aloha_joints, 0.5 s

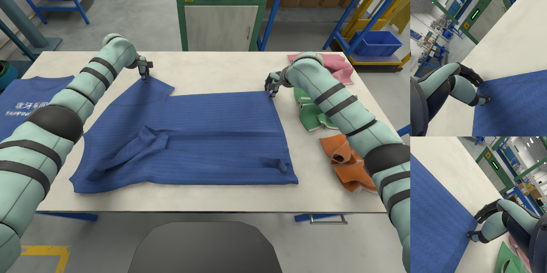R joints 52 43 -30 82 62 -79 51, 646 -249 822, 0 0 -100, 100 9 0, 30, tips 13 18 104, 18 61 105, 3 61 105. L joints 70 30 -33 44 56 -67 41, 741 246 821, 0 0 -100, -100 -5 0, 31, tips 13 -17 105, 17 -61 106, 4 -61 106. Torso joints 198. Base. Head 0 49. Camera 164 0 1302, 51 0 -86, 0 -100 0
[1.225, 0.530, -0.572, 0.763, 0.974, -1.163, 0.708, 0.39, 0.013, -0.017, 0.105, 0.017, -0.061, 0.106, 0.004, -0.061, 0.106, 0.913, 0.758, -0.532, 1.437, 1.082, -1.385, 0.889, 0.37, 0.013, 0.018, 0.104, 0.018, 0.061, 0.105, 0.003, 0.061, 0.105, 0.198, 0.000, 0.000, 0.000, 0.000, 0.851]

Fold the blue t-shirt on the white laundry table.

[1.218, 0.523, -0.576, 0.737, 0.957, -1.123, 0.694, 0.39, 0.013, -0.017, 0.105, 0.017, -0.062, 0.105, 0.004, -0.061, 0.106, 0.896, 0.750, -0.536, 1.428, 1.049, -1.346, 0.876, 0.38, 0.013, 0.018, 0.104, 0.018, 0.061, 0.105, 0.003, 0.060, 0.105, 0.198, 0.000, 0.000, 0.000, -0.001, 0.851]
